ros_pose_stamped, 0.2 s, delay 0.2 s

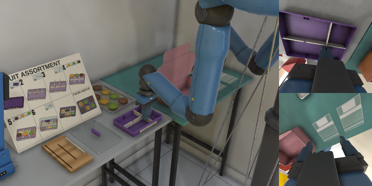R 578 -239 127, 0 0 -100, 0 -100 0, 94. L 426 256 27, 0 0 -100, 33 -94 0, 2. Base. Camera -625 843 849, 77 -40 -50, -45 -89 3
right_pose: {position: {x: 0.5781, y: -0.2394, z: 0.1271}, orientation: {x: -1.000, y: 0.000, z: 0.001, w: 0.000}}
right_gripper: {position: 0.0940}
left_pose: {position: {x: 0.4256, y: 0.2560, z: 0.0268}, orientation: {x: 0.986, y: 0.167, z: 0.002, w: 0.002}}
left_gripper: {position: 0.0019}
base: {forward: 0.0000, left: 0.0000, turn_left: 0.000}

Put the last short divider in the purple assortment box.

right_pose: {position: {x: 0.5785, y: -0.2392, z: 0.1271}, orientation: {x: -1.000, y: 0.000, z: 0.001, w: 0.000}}
left_pose: {position: {x: 0.4253, y: 0.2556, z: 0.0252}, orientation: {x: 0.986, y: 0.166, z: 0.003, w: 0.001}}
left_gripper: {position: 0.0159}
base: {forward: -0.0001, left: -0.0001, turn_left: 0.000}
